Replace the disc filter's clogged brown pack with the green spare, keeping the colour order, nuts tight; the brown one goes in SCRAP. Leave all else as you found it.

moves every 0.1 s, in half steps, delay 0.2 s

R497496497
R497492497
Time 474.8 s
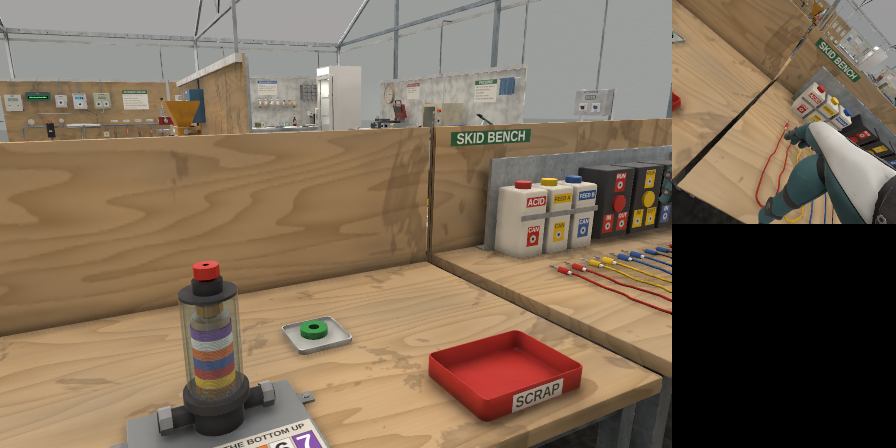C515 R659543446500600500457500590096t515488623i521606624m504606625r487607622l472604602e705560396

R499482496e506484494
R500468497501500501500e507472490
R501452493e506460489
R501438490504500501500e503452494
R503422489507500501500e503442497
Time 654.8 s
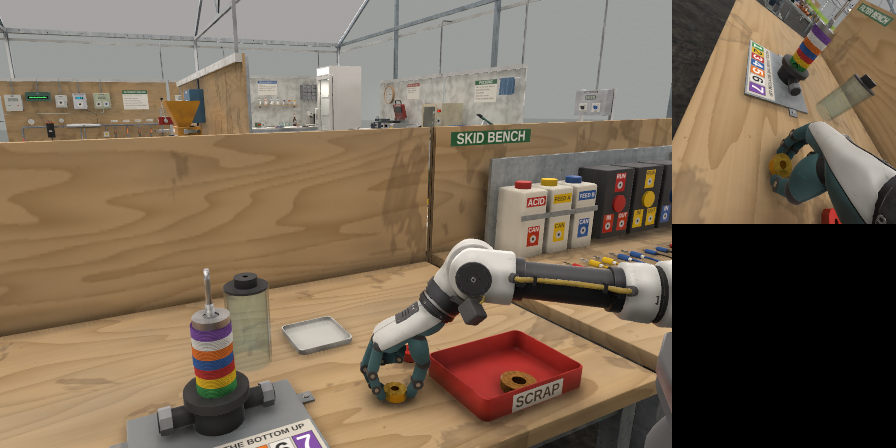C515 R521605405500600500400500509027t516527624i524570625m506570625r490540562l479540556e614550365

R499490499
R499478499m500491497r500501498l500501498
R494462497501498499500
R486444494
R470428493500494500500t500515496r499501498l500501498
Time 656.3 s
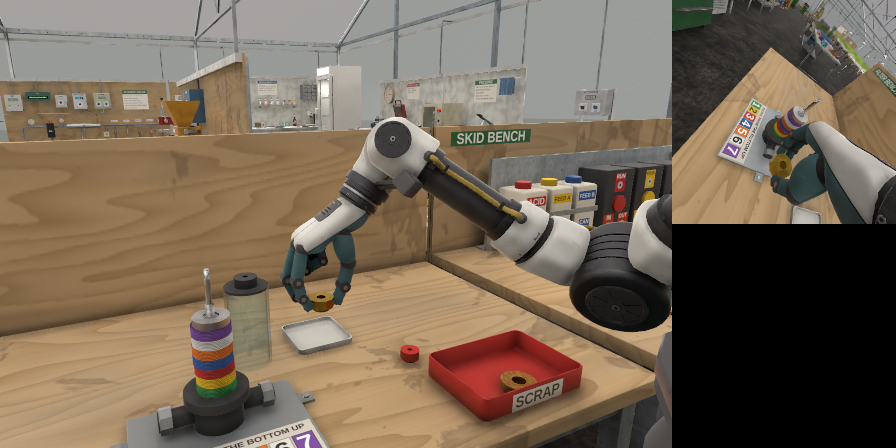C515 R490561399500600500406500467027t515527624i524569625m506569625r490543555l478542550e569546372

R411424481500462500500
R414434481500464500500
R419448481501468501500
R432468483501474501500
R448494487501480501500
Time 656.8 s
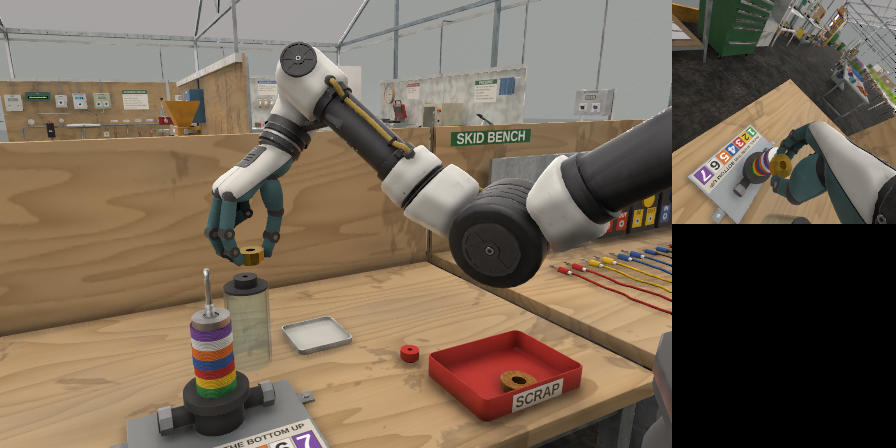C515 R469545396501600500420500440027t515527624i524569625m506569625r490543555l478542550e541531369

R469512491501484501500
R486518494501490501500
R497514497500496500500
R500506497500498500500
hold
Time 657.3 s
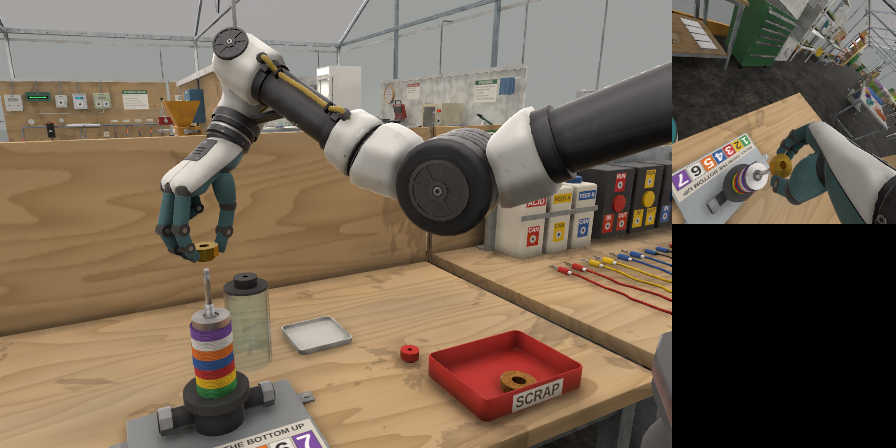C515 R457544393500600500433500426027t515527624i524569625m506569625r490543555l478542550e529518365

hold
hold
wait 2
R504496496
hold
hold
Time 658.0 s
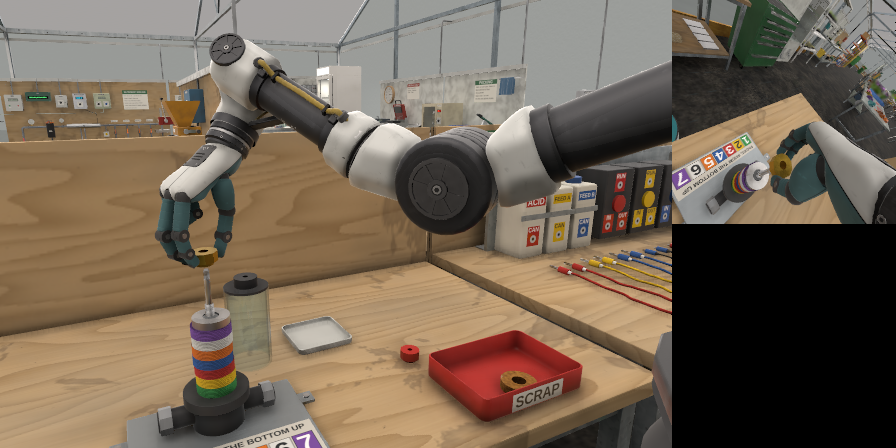C515 R457545393500600500433500426027t515527624i524569625m506569625r490543555l478542550e529518365

hold
R501502499
R504508499
R504514499
R503518497
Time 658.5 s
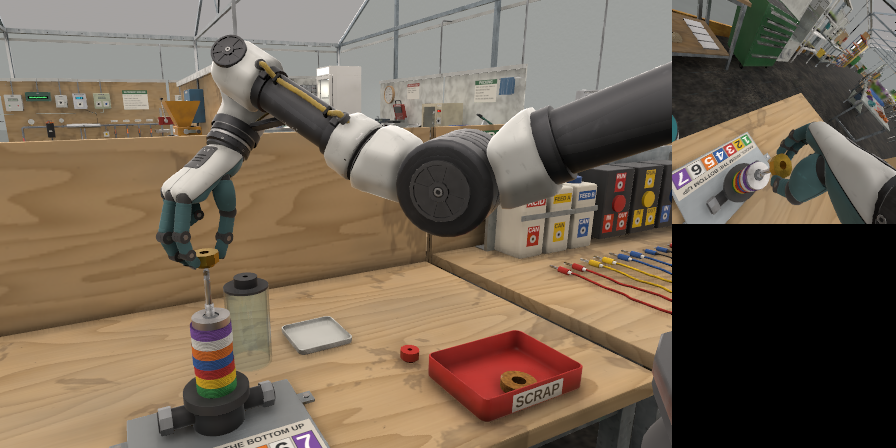C515 R457546393500600500433500426027t515527624i524569625m506569625r490543555l478542550e530519365

R501530496
R501540496
R500542497
R500534497
R501526496
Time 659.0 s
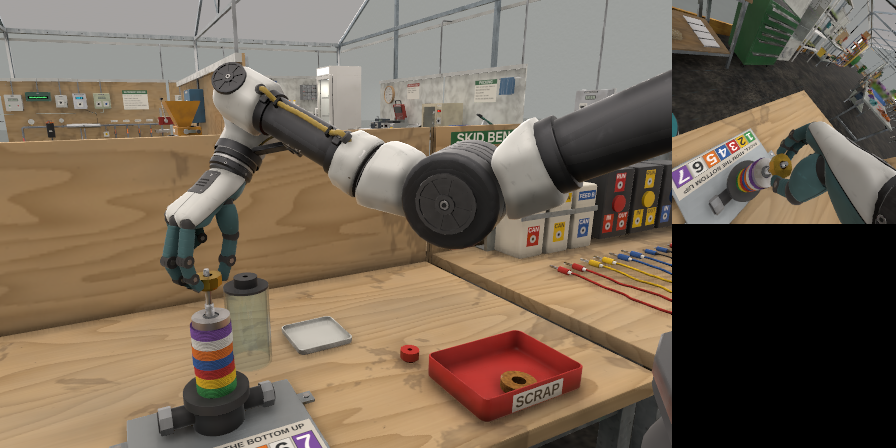C515 R457555393500600500433500426027t515527624i524569625m506569625r490543555l478542550e531522365

R503516497
R503512497
R503508497
R503504497
hold
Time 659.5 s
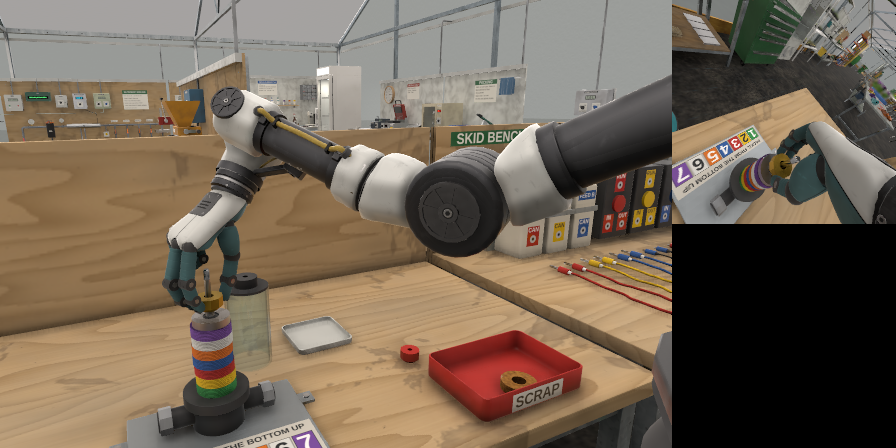C515 R457561393500600500433500426027t515527624i524569625m506569625r490543555l478542550e531524364

hold
R501496496500516500500t503522493i499489498m499487496
R500496497500534500500t503524492i499488497m499486495
R500496497500558500500t503525492
R501496496500580500500t502524492
R501496496501598501500
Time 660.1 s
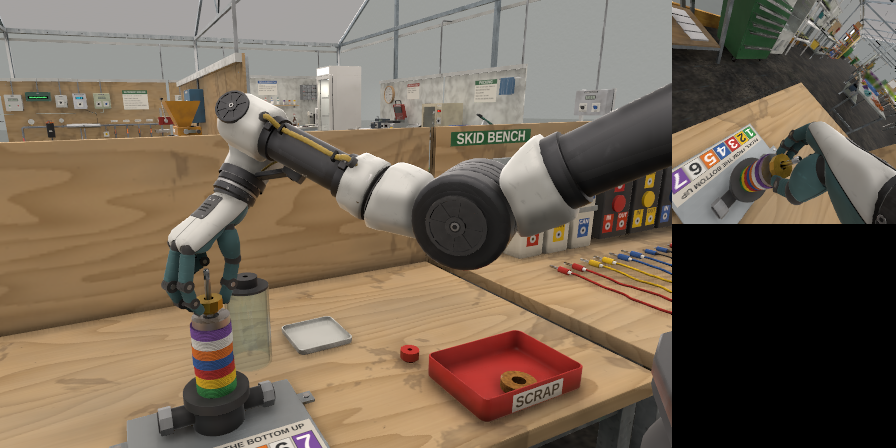C515 R457561393500600500425500434026t515527624i524568625m506569625r490543555l478542550e534528363

R501498496500606500500t502522493i498490498m500488496
R500496497500608500500t502520494
R500496497500610500500i498491498
R500498497501612499500t502519494m500489496
R500498497501612499500t501518495i499492498m500490497
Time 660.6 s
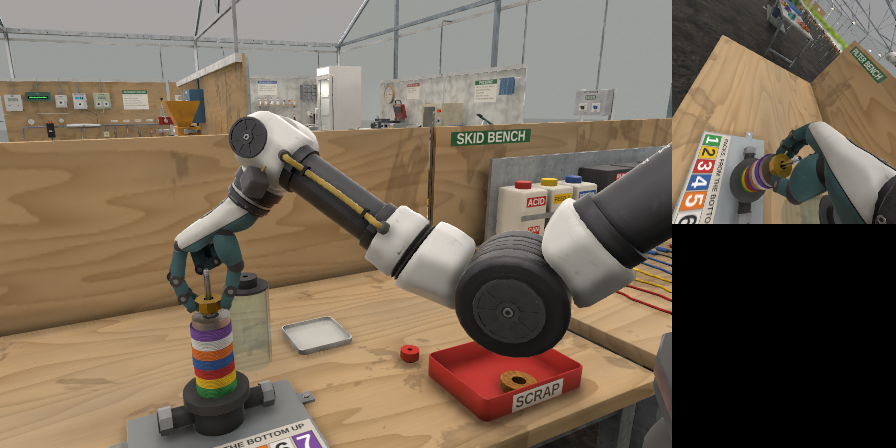C515 R457561393500600499403500523027t515527624i524569625m506569625r490543555l478542550e540545344

R500498497501610499500t501517495
R500498497501612499500t501516496m500491497
R500498497500610497500i499493498
R500498497501608499500
R501498499500600500500t501515496
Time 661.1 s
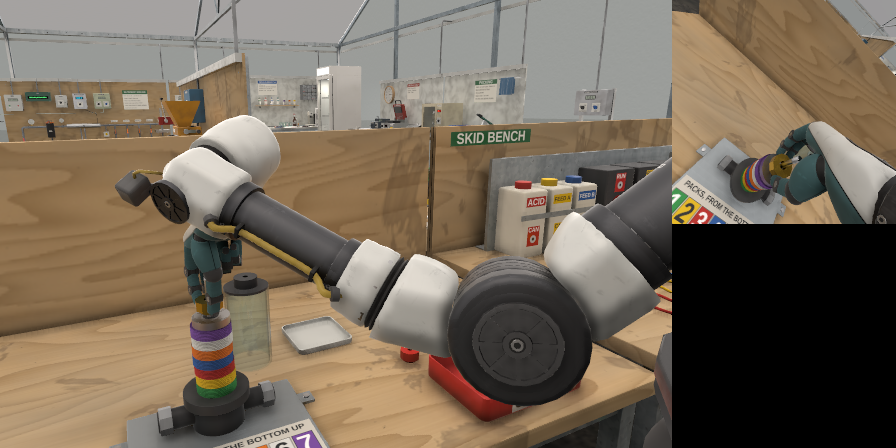C515 R457562392500600500468500595027t515527624i524568625m506569625r490543555l478542550e529538332

R501498499500588500500t501514497i499494499m500492498
R501498499500570500500t501506499i500498500m500497499
R501498499500550500500t500499500i500501500m500501500
R503498497500514500500t500498500i500503500m500503500
R503498497500482500500t500496500i500505500m500505500
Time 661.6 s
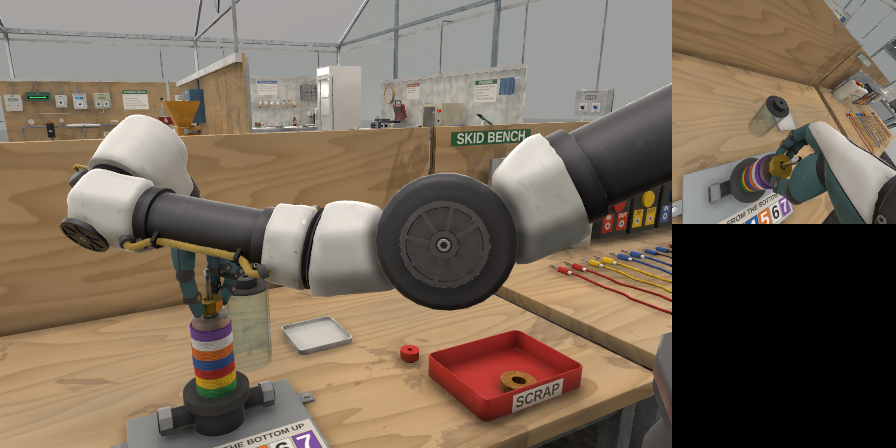C515 R456562393500600500544500590028t514526625i524569625m506569625r490543555l478542550e518520336

R501496496500450500500t501493500i500507500m500506500r500498504l500499503
R501494496500426500500i500503500m500503500r500499503
R504496496500410500500t500497500r500498506l501498506
R503496497501400501500r500499504l500499503
R503498500501392501500
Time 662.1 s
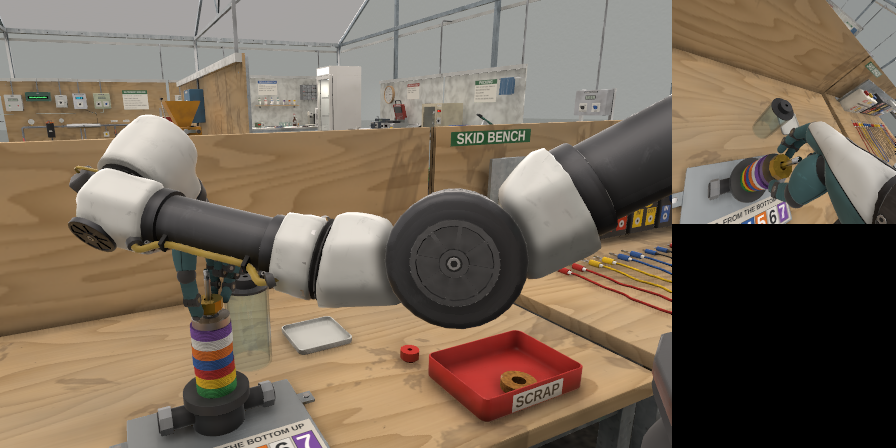C515 R456562392500600500510500599042t515518625i524575625m506575625r490542559l478541553e526534332

R503496500500392500500r500500502l500500502
R503496500501390499500r500500502
R501496499501386501500r500500502
R501498499500384500500r500500502l501500502
R501496499500384500500r500500502
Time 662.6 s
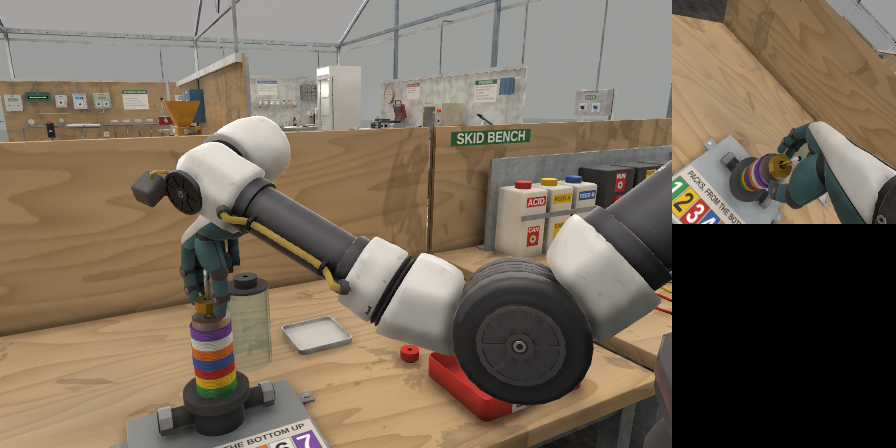C515 R457562393500600500431500572042t515518625i524575625m506575625r490541563l478540557e536544335

R501494499500384500500
R501496499500384500500l500499501
R501494499497390500500t500506500i500495500m500495500
R501496499497400500500
R501496499499416499500t500505500i500495500m500495500
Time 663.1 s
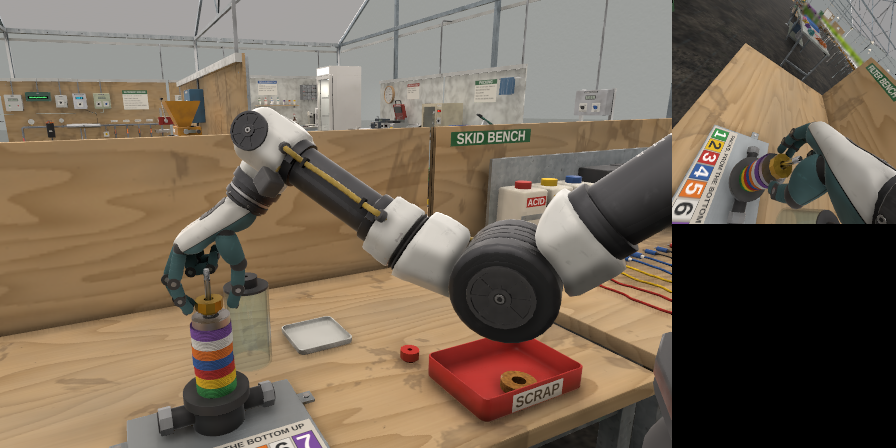C515 R457562393500600501406500466041t515518625i524574625m506575625r490541566l479539560e538535359

R501494499500436500500t500505500i500495500m500495500
R501494496500462500500t500504499i499498499m500498499l500500499
R504496496500498500500t501513496i499493498m500495497r500500498l501501498
R506496497500530500500t502523493i498489497m500491496r500500497l501500497
R504496496500558500500t503526491i499487497m500489496r500500497l501501497
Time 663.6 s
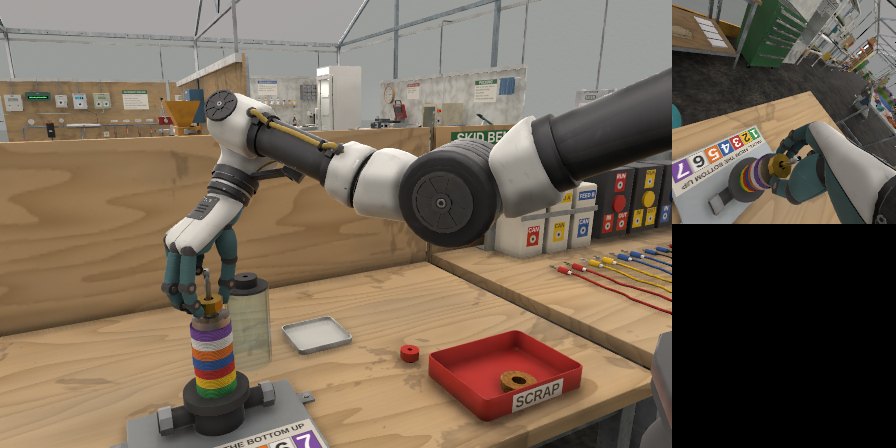C515 R456562393500600500439500421029t515525624i524570625m506569625r490540566l478539559e530521364

R501494496500578500500r500500497
R503494494500594500500t505525492i498485496m500487496r500500497l501500498
R501496493500606500500r500500497l500500498
R500496494500614500500t506523492r500500497l500500498
R500496494500618500500t506520494i498487497m500489497l500500498
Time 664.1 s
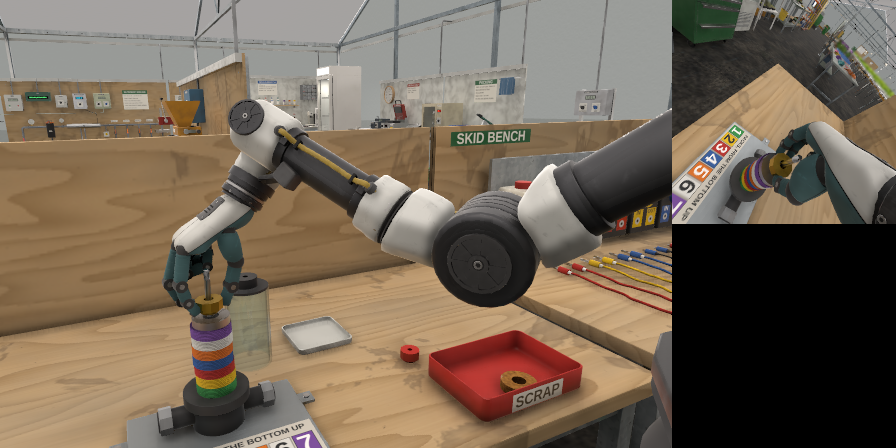C515 R457562393500600500404500473026t512528624i525569625m506568625r490540561l479540555e540540355

R500496494501616499500t506518495i498490498m500491498r500501497l500501498
R500496494501616499500t505515496i498491498m500492498l500501498
R500496494501612499500t505513497i498491498m500493498
R499496496501612499500t504511497i499493498m500495498r499501499l500501499
R497496494501610499500t503510497i499492498
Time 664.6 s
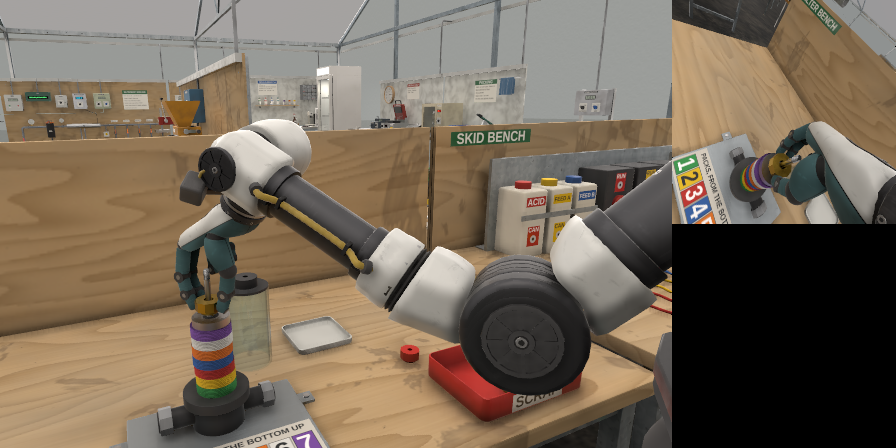C515 R457562393500600499428501570026t514527624i524569626m506568625r490541557l479541552e535544335

R497496494501610499500t503512497m500495498r499501499l500501499
R497496494501604499500t503515496i498491498m500494498r500501499
R496496496501596499500t504520494i498489497m500491497
R497494497501578499500t502510498i499494499m500496499
R499494499500560500500t501500500i501500500m500500501r500499500
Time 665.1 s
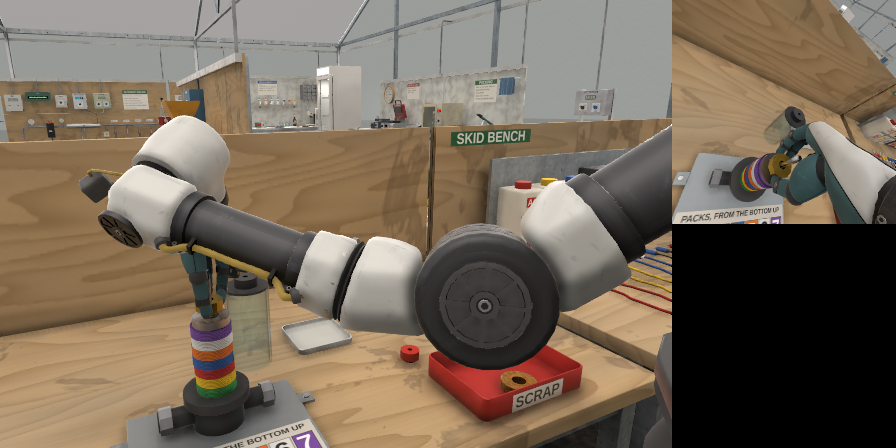C515 R457562392500600500516501599027t514527624i524569625m506568625r490542556l478542551e522529334

Rt501497500i500503500m500502500
R500494497500494500500t502496500i500505500m500504500
R501496496500458500500t502494500i500506500m500506499r500499502l500499502
R503496494500432500500i500504500m500506500r500499506l500499503
R504496496501414499500r500499505l501498506
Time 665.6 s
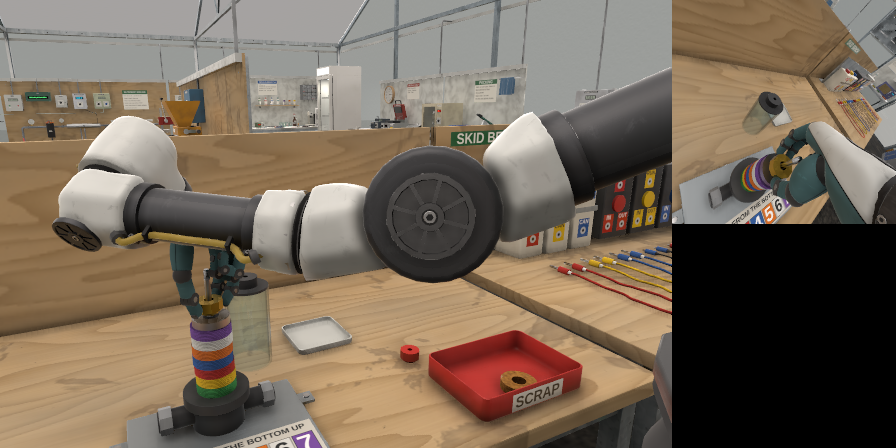C515 R456562393500600500542500591034t514523624i524573625m506571625r490541556l478542551e520524335

R503496497503402500500i499500500m500501500l500499504
R501496499501394501500r500500502l500500503
R503496500500392500500m500499500r500500502l500500502
R503496500500390500500r500500502
R501496499500390500500r500500502
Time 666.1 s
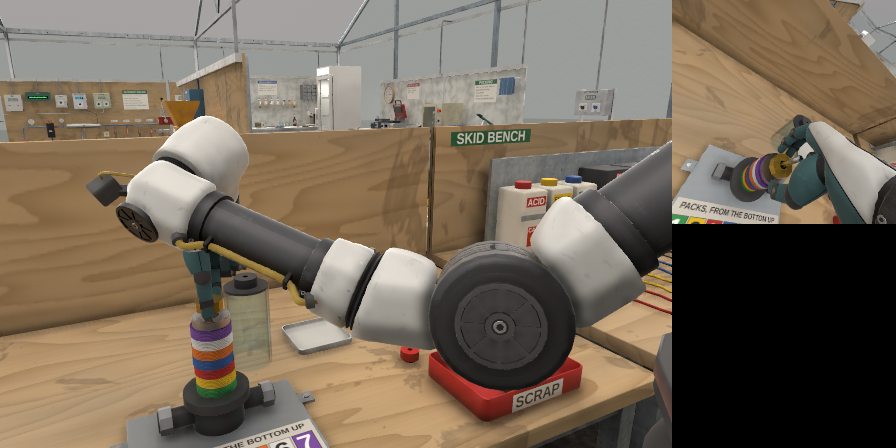C515 R457562392500600500459500591042t515519624i524575625m506576625r490540562l478540557e533542333

R501496499501386501500r500500502l501500501
R501496499501384501500r500500502
R501496499500384500500
R501494499499384499500r500500501l500499501
R501494499499386499500t500504500i500495500m500495500
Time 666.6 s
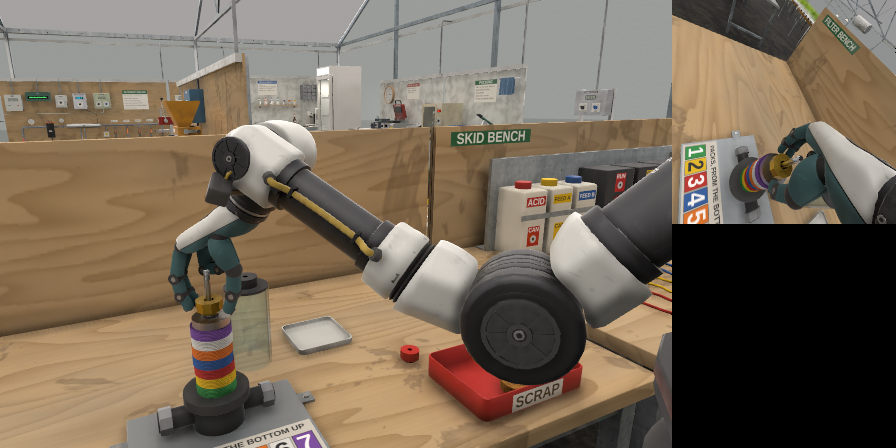C515 R457562393500600501401500514041t515519624i524575625m506575625r490540565l479540559e540543350

R501494499499398501500
R501494499499408501500t500504500i500495500m500495500
R501496499499430499500t500503500i500495500m500495500
R501494499499450499500t500503500
R503496497500474500500t500503500i500500499m501500500
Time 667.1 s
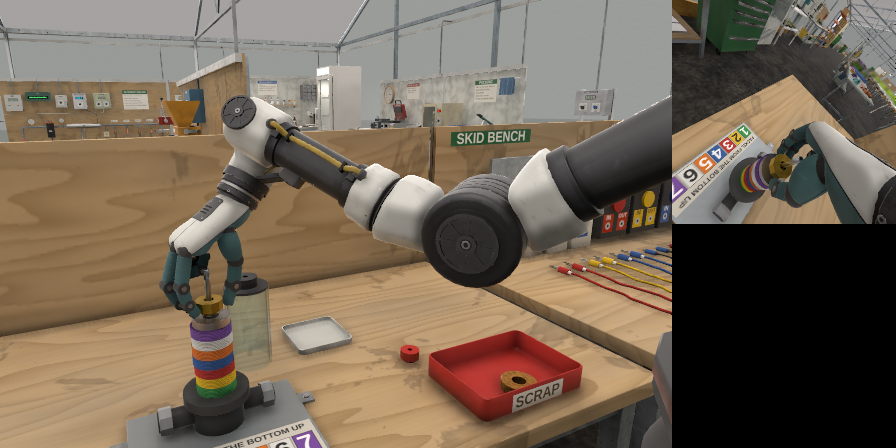C515 R457562393500600501425500434033t515522624i524571625m506570625r490540566l479539560e534528362

Rt500508499i500496499m500497499r500500499l500500499
R504496496500498500500t501518496i499490498m500492497r500500497l501500498
Rt502520494i499488497m499489496l501500497
Rr500500497
R503496497501502499500t503519494i498488497r500500497l501500497
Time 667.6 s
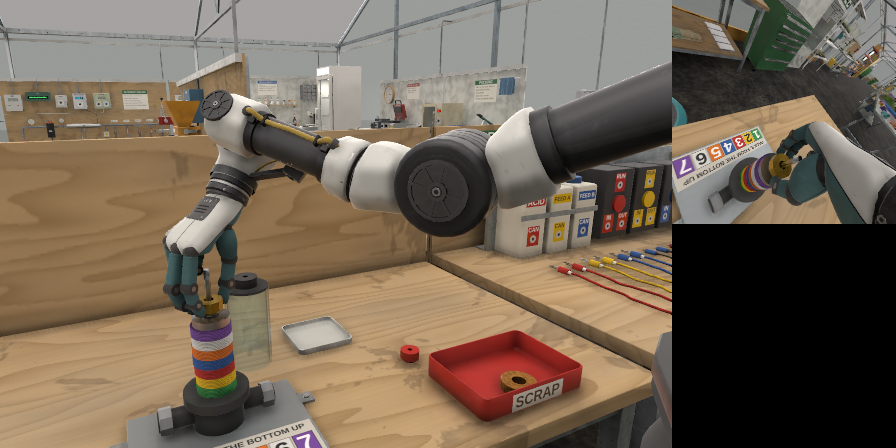C515 R457562393500600500442500419028t515525624i524569625m506568625r490540565l479539559e529518365

R503496497501514499500t502518495i498490498m500491497r500500497
R503496497500532500500t502514496i499492498m500493497r500500497l500501498
R504496496501554501500t502513497i499492498r500500497l500500498
R504496496501572501500l500500498
R504496496500588500500t503516496i498491498m500492497r500501498l500501498
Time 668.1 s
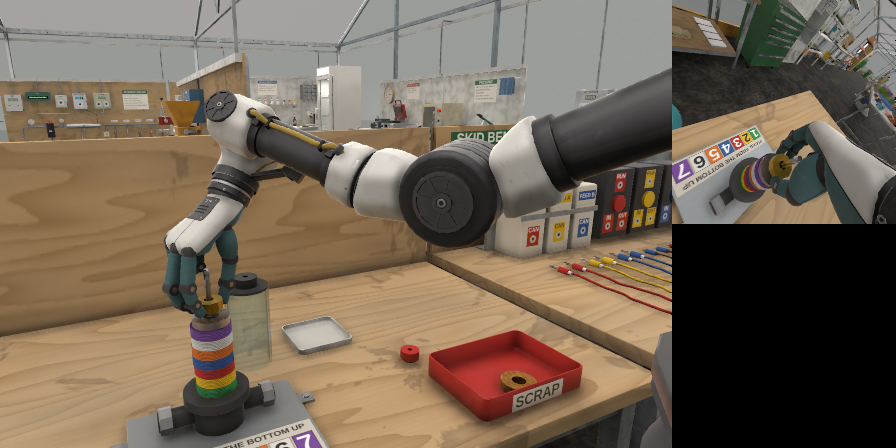C515 R457562393500600500434500425027t515526624i524568625m506567625r490540560l479539555e531523364

R501496496500604500500t504518495i498489497m500491497
R501496496500612500500t504519495m500490497l500501499
R501496496500616500500r499501499l500501499
R500496494500616500500t503518495
R500496494501614499500r500501499l500501499
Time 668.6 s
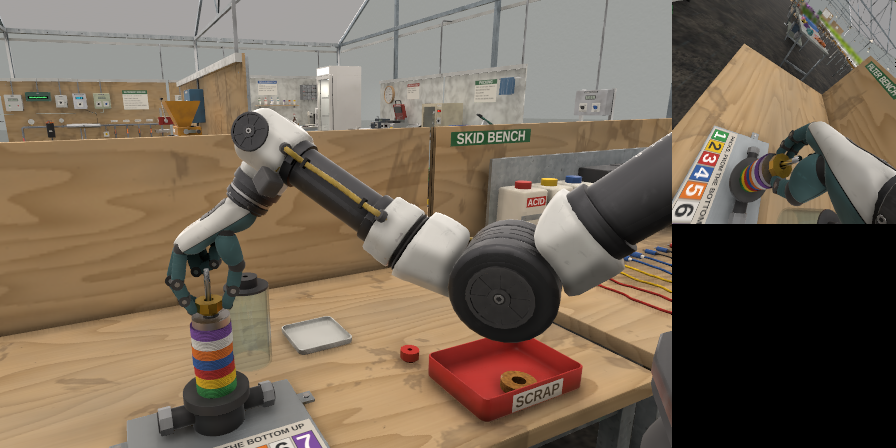C515 R457562393500600500400500498027t515526624i523568625m506568625r491541557l479540552e540542352

R500496494501612499500
R500496494501612499500
R499496496501612499500t502516495i499489497m500491496r499502499
R499496496501608499500
R499496496501606499500i499490497m500492497
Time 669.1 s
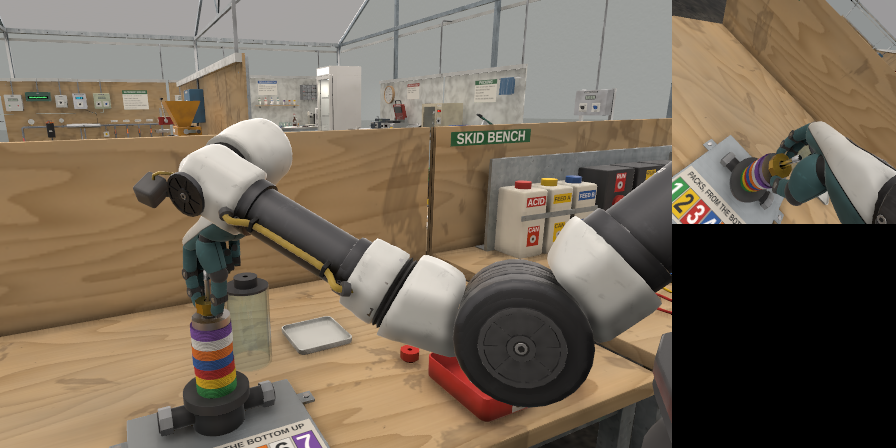C515 R457562393499600499447501585027t515526624i523568625m506567625r490542556l478542551e534543333

R499496496501598499500t503519494i499489497m500491497
R499494496500584497500t502513497i499493498m500494498
R499494496499564499500t501503500i500499500m500499500
R499494496500538500500t500498500i500502500m500501500
R500494497500502500500t501497500i500504500m500503500
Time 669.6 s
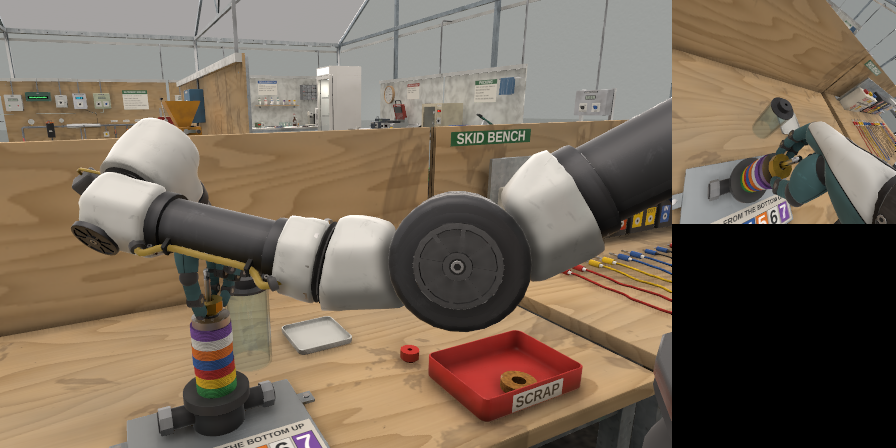C515 R457562393500600500533500594027t515525624i524568625m506567625r490543556l478542551e521526335

R500496497500470500500t501495500i500506500m500506500r500499501l500500501
R501498496500440500500t501495500m500506500r500498504l500498504
R504496496500420500500t500497500l500499503
R504496496500406500500r500499506l501498505
R504496499500396500500l501500503
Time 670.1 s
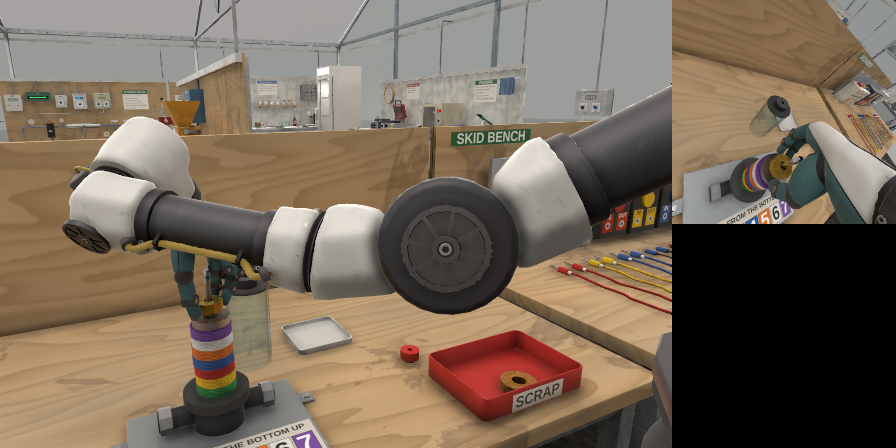C515 R456562392500600500520500598040t515519624i524574625m506574625r490542558l478541553e524532333

R503496500503392500500r500500504l500500503
R503496500503392500500l500500502
R501496499500388500500r500500502
R501496499500386500500l501500501
R501496499500384500500l501500501
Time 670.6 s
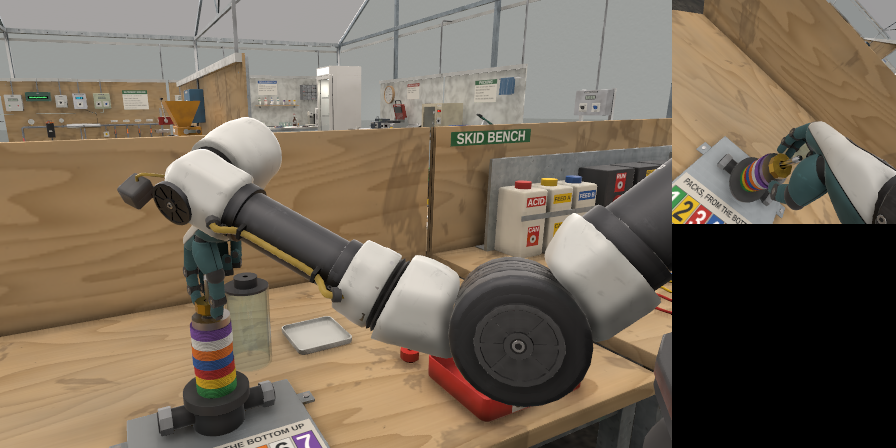C515 R457562393500600500432500573041t515518624i524575625m506575625r490541564l478540558e536544337

R501496499500384500500r500499501
R501496499500386500500
R501496499497386500500t500503500i499497500m500497500l500499501
R501496499497396500500t500504500i499495500m500495500
R500494500499404501500t500504500i500495500
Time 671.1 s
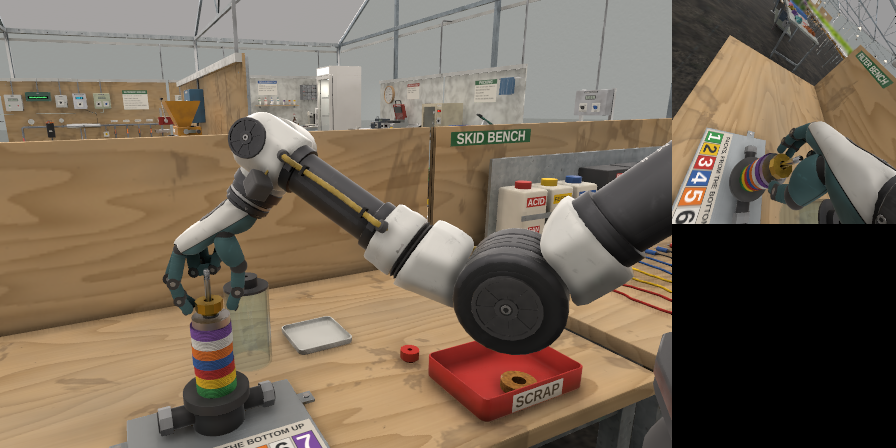C515 R457562393500600501402501478041t515519624i524575625m506575625r490540566l479540559e539538357

R501496499500422500500t500504500i500495500m500495500
R503494497500444500500i500501500m500495500
R504494496499478499500t500503500i500501500
R503494497500512500500t499500500i500498500m500499500
R503496497500544500500t501511498i499492499m500495498r500500498l501501498
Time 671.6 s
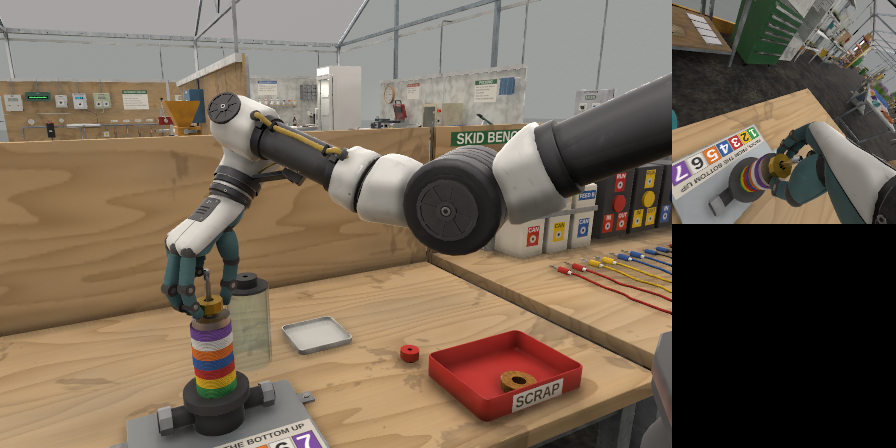C515 R456562393500600500439500421031t515523624i524571625m506569626r490540566l478539560e530520364

R503496497500568500500t502522494i499487497m500489495r500500497
R503496497500584500500t503525492i498487496m500487494l501500497
R503496497500600500500t502520494i498489497m500488495r500500497l501500497
R501496496500610500500r500500497
R501496496500614500500t502521493i498488496m499487495r500500497l500500498
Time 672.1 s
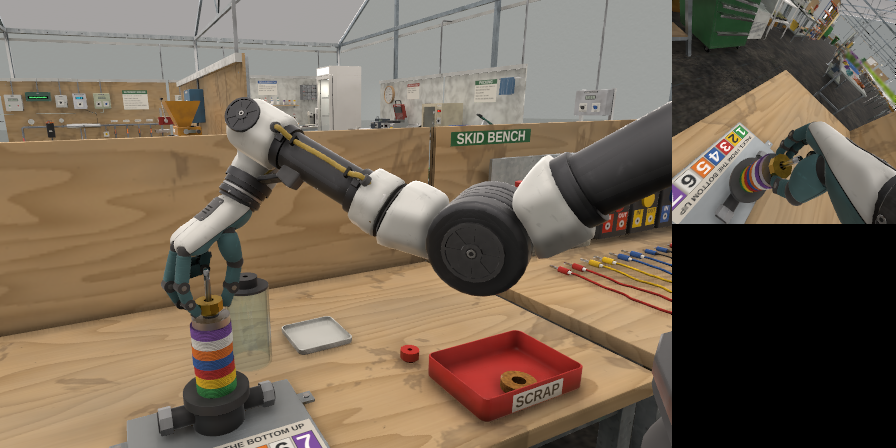C515 R457562393500600500411500454027t515526624i524568625m506568625r490540563l479539557e537534360

R501496496501616499500i499488497r500500497l500500498
R501496496501616499500l500500498
R501496496501612499500t502520494m500488495r500501497l500501498
R501496496501612499500t502519494i498489497l500501498
R500496497501610499500m500488496
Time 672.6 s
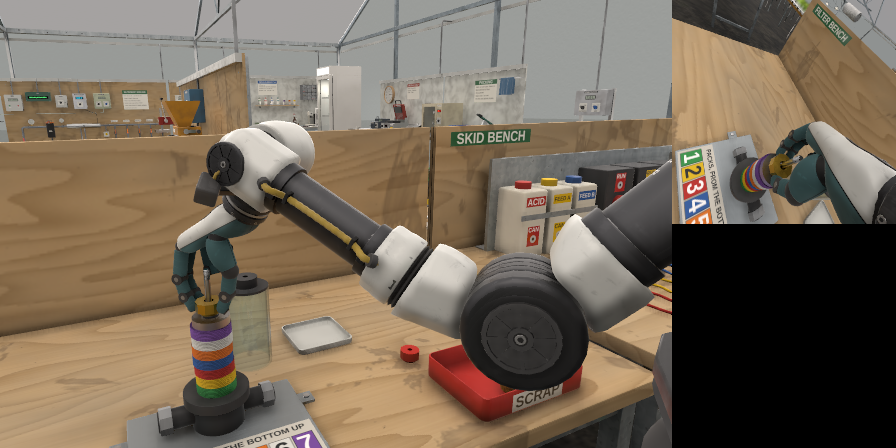C515 R457562393500600499420500561027t515527624i524568625m506569625r490540559l479540553e537544336

R499496496501610499500t502518495i498490497m500489496r500501499l500501499
R499496496501608499500l500501499
R500496497500598500500t502516496i498491498m500490497r500501499l500501499
R500496497500590500500t502515496i499493498m500492497
R500496497500572500500t501506499i500497500m500497499
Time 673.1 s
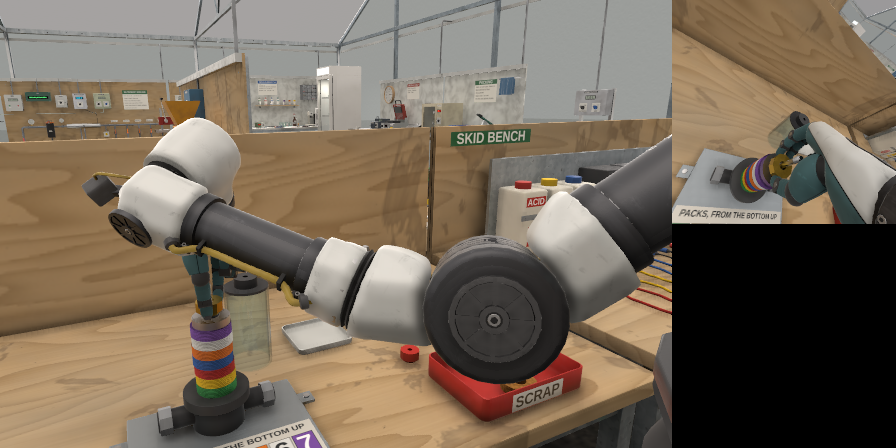C515 R457562393500600500506500600027t515526624i524568625m506568625r490541557l478541551e524531333

R500496497500548500500t500499500i500501500m500501500r500500501l500499501
R501496496500512500500t500497500i500503500m500503500
R501496496500478500500t501495500i500505500m500504500
R501496496500446500500t501494500i500506500m500505500r500500503l501499503
R503496497500426500500t500496500r500499504
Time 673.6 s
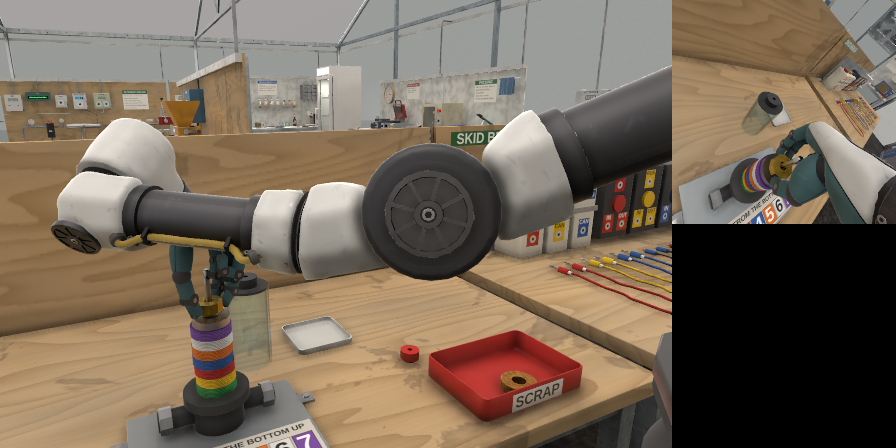C515 R456562393500600500545500589032t515523624i524570625m506571625r490541557l478541552e519522336

R506498497500410500500i499502500r500499503
R504496499500398500500r500498504l501498503
R503496500500392500500l501498503
R501496499501392501500r500500502
R501496499503390500500r500500502l500500502
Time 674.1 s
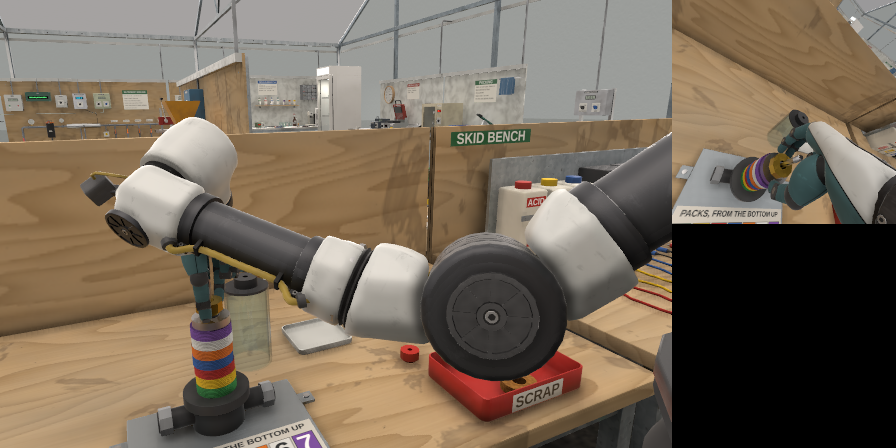C515 R457562392500600499471501596042t515519624i524575625m506575625r490540562l479539556e532540332

R501496499501386499500
R501496499500386500500r500500502
R501496499499384501500l500501501
R501496499499384501500r500501501
R501496499499386499500
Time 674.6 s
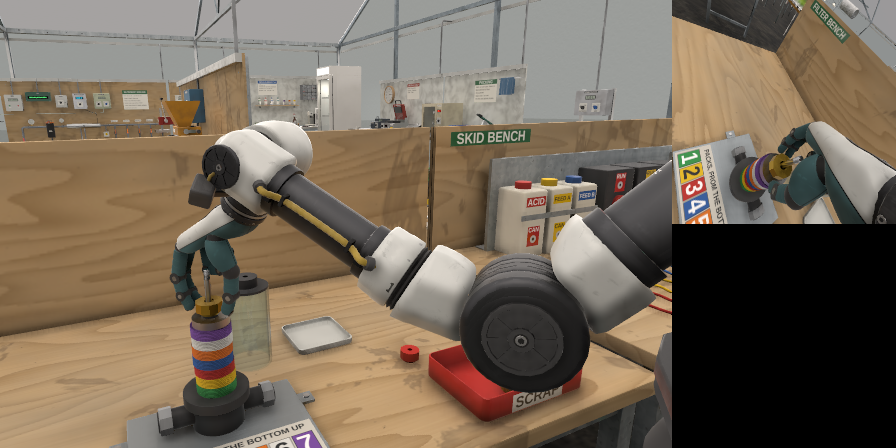C515 R457562393501600500407500536042t515519624i523575625m506576625r490539565l479538558e539545343

R501496499499390499500t500504501i500495500m500495500
R501494499497402500500
R501494499499418501500t500504500i500495500m500495500
R501494499500438500500t500506500i500495500m500495500
R503496497500460500500t500506499i500498500m500497499
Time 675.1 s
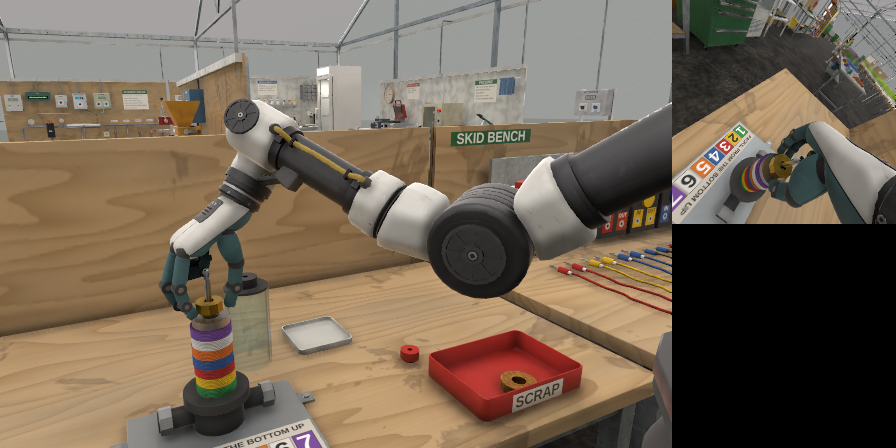C515 R457562393500600500424500435034t515522625i523571625m506571625r491540566l479539559e533526363

R504496496500480500500t501514497i499494499m500494498r499500498l500500498
Rt502522493i499489497m499491496r500500497l501500497
Rt502522493i499488497m499490496r500500497
Rt502522493i499486496m500488496r500500497l501501497
R501496496500506500500r500500497
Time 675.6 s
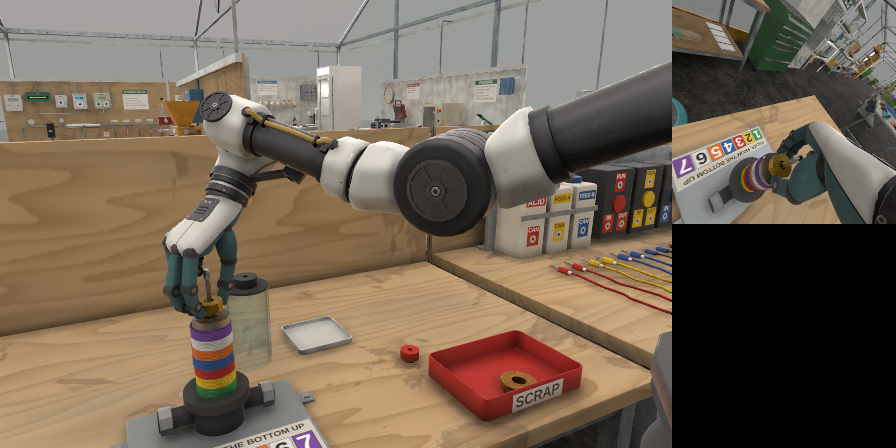C515 R457562393500600500442500418027t515527624i524569626m506568625r490540564l479539557e529518365

R503496497501520499500t503521494i498487497r500500497l500500498
R504494496501540499500t503520494i498489497m500490497r500500497l500500498
R504496496500560500500t504518495m499491497l500500498
R504496496500576500500t504516496i499491498m500492498r500501497l500501498
R504496496500592500500t504514496
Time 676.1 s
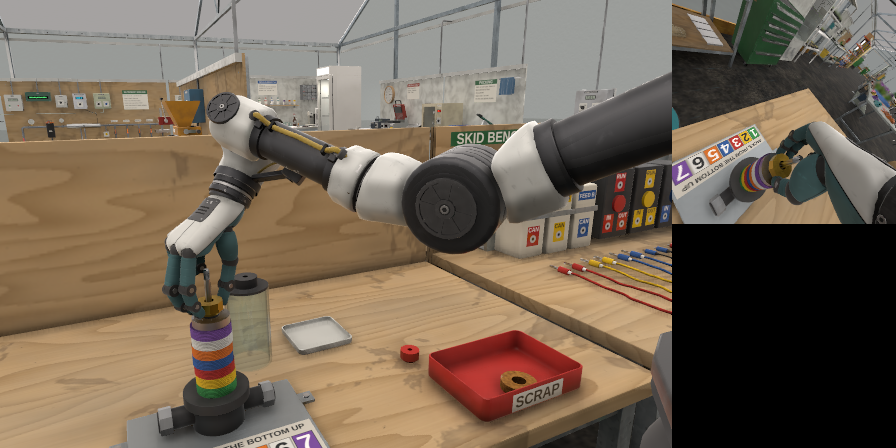C515 R457562393500600500427500431026t513527624i524568625m506568625r490540559l479540553e534529362

R503496494500608500500t504513497i499492498m500493498l500501499
R503496494500616500500t504512497r499501499l500501499
R501496493500616500500
R500496494500618500500t504511497r499501499
R500496494501616499500r500502499
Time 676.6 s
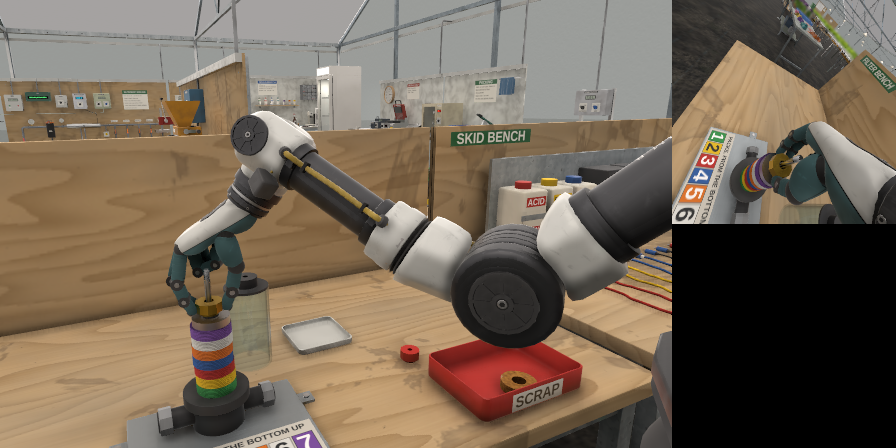C515 R457563393500600499401500514027t514527624i524569626m506568626r490541557l478541551e540544346

R500496494501612499500
R500496494503612500500t504515496i498491497m500492497
R499496496503612500500t504516496i498490497
R497496494501610499500t504517495i498489497m500492497
R499494496501604499500t504520494m500491497
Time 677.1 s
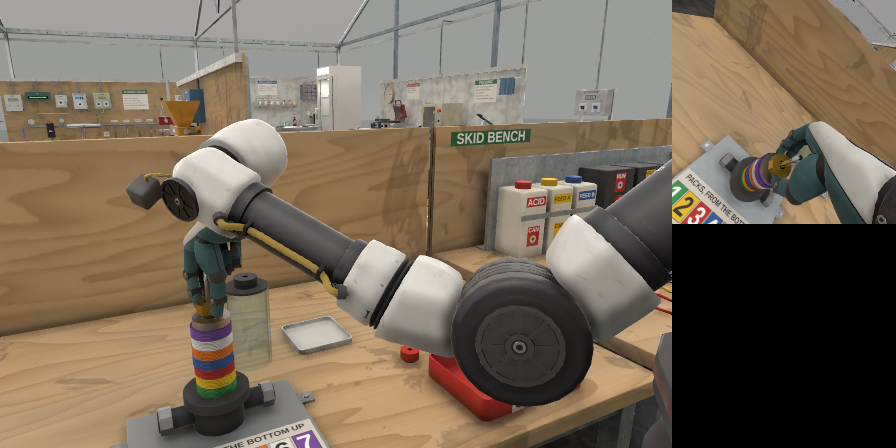C515 R457563393500600499460500592027t515526624i524569625m506567625r490543556l478542551e531540332

R497496497500594500500t504521494i498488497
R497494497501580501500t502510498i499494499m500495499
R497494497501560501500t501500500i501500500m499500500
Rt501498500i500502500m500502500
R500494497500494500500t501496500i500504500m500504500
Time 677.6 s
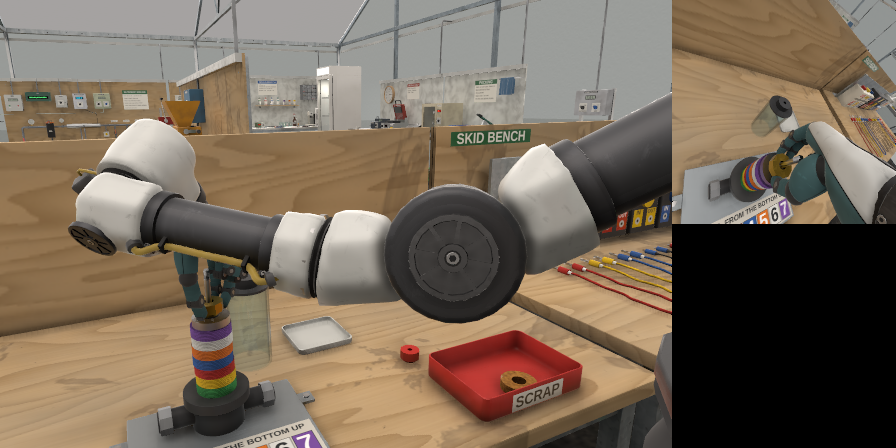C515 R457563392500600500541500591027t514526624i524569625m506568625r490543556l478542551e518522336

R501496496500460500500t501494500i499506500m501506500r500499502l500499501
R501496496500434500500t500494500i500504500m501506500r500497503l501497503
R503496497501416499500t500496500r500499505l501498505
R504496499501402499500t500499500m500501500r500499503l500499503
R504498499500392500500r500500502l500500502
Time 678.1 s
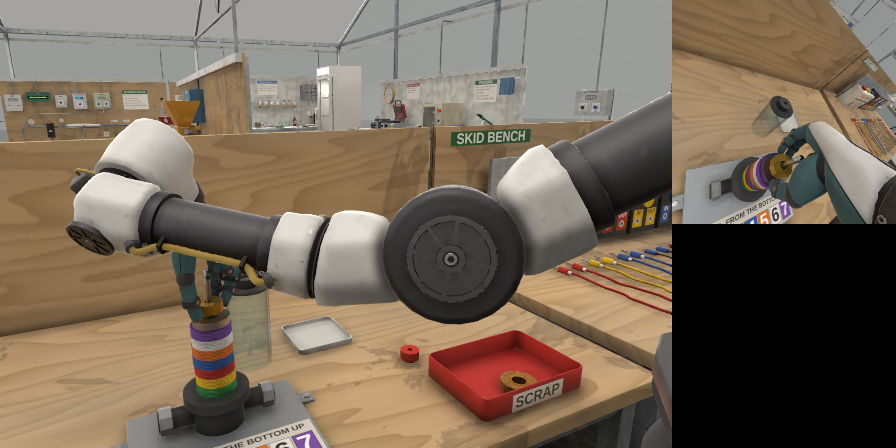C515 R456563392500600499523501597040t515520624i523575625m506575625r490542558l478540552e522529334

R504496499501392501500r500500504l500500502
R503496500501392501500
R501496499500388500500l501500502
R501496499500386500500r500500502l501500502
R501496499500384500500
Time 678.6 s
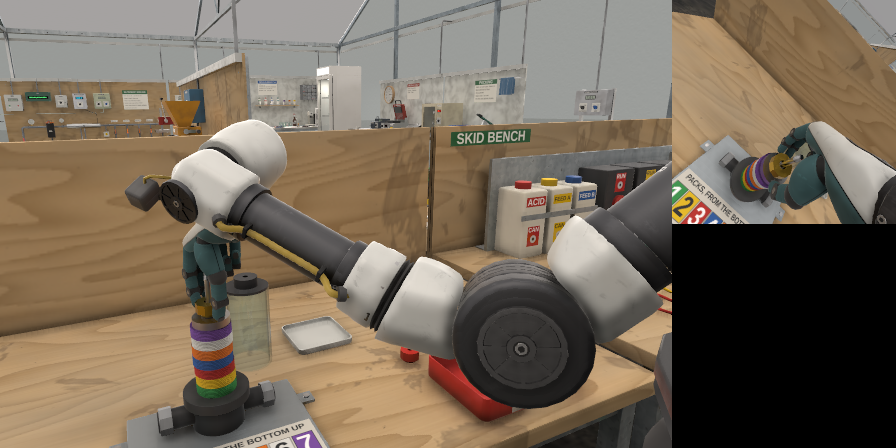C515 R457563393500600500435500576042t515519624i524575625m506576625r490541564l478539557e535544334

R501494499500386500500r500499501l500500501
R501494499500384500500l500500501
R501496499500388500500t500505500i500495500m500495500
R500496500497398500500
R501494499497410500500i500495500m500495500
